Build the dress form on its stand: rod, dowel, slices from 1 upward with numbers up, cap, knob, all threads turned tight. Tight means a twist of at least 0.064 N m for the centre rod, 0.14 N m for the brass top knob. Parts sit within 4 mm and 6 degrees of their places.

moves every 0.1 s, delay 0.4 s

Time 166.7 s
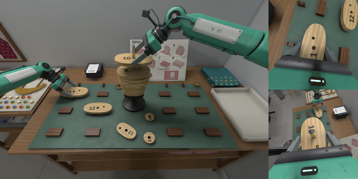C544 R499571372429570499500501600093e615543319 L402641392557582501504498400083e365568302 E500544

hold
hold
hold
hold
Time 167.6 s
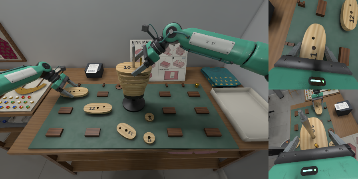C544 R500581372429570499500502600110e616548319 L402641392557582500504498400083e365568302 E500544

R553495506496507502500 L534465504e507485507
R554502507496508502500 L537462503
R552507507497508501500 L536461502
R552516507498508500500 L536462501
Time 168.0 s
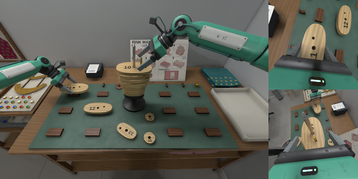C544 R509574373428570502505502600110e622546315 L406631393557582500504497400083e365563302 E500544

R549520508500507499500 L537462501500499500500
R549524508502507498500e519509479 L538461501e513481511
R548525507503506497500e517508480 L536461500e515479512
R548525507504506497500e515510481 L537461498
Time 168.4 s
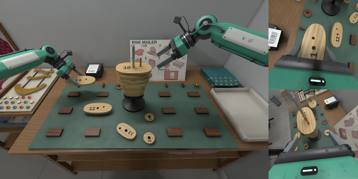C544 R531575377427568506516508598110e634549304 L420616394557582500504497400083e366557304 E500544

R545524507504505497500e513510482 L536463498499500500500
R537520505503505498500e509507487 L537462498
R527514503502504498500 L537463498
R515508502 L537462498500499499500
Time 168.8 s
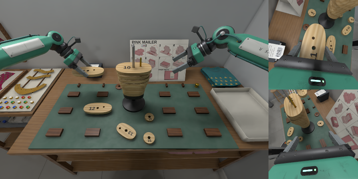C544 R553585380430569515527506596110e643554294 L437599395557582500505497400083e371548308 E500544

R506503500501501500500 L537462498
R502500499500501500500 L537463497
L537464497e526480511
L537464496500499500500
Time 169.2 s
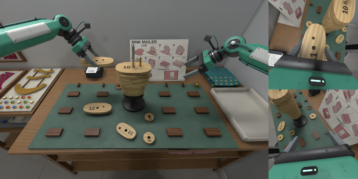C544 R569594383433571523533501594110e648556286 L453583395557582499505496400083e377540312 E500544

R499499499 L537464495
L536464493
L534466492
L527472492
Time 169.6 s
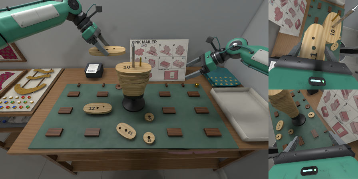C544 R572596383434571524535500594110e649557285 L470567394558582500506495400083e387531316 E500544

L519480492e517488504
L510488495
L504493497
hold
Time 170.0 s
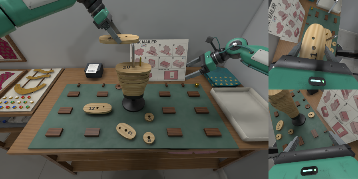C544 R571596383434571524535500594110e649557286 L486551392557582500507495400083e397523319 E500544

L499498498499500500500
hold
hold
hold
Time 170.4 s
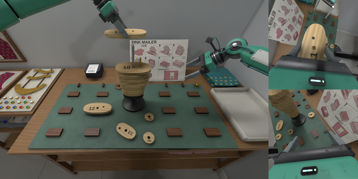C544 R571596383434571524535500594110e649557286 L492546390557582500507495400083e401520320 E500544

L498499499
R498498499
R497498499
R497498499
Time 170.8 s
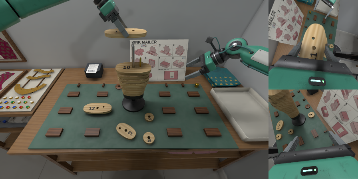C544 R571596383434571524535500594110e649557286 L493546390557582499507494400083e402520320 E500544

hold
hold
L506499485
L513500471
L516500463
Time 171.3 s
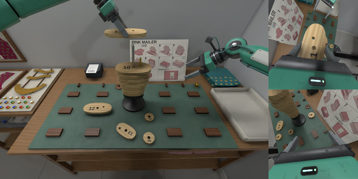C544 R571596383434571524535500594110e649557286 L492546390557582499507494400083e402520320 E500544

L516501462e493493493
L510507474
L504513488
L500521496
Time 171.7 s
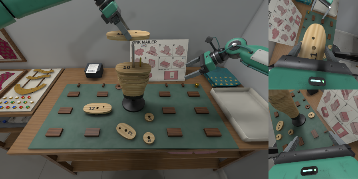C544 R571596383434571524535500594110e648557286 L496546382557582500507495400083e400519318 E500544

L499526499
L498530499
L498530498e497512504
L499524498
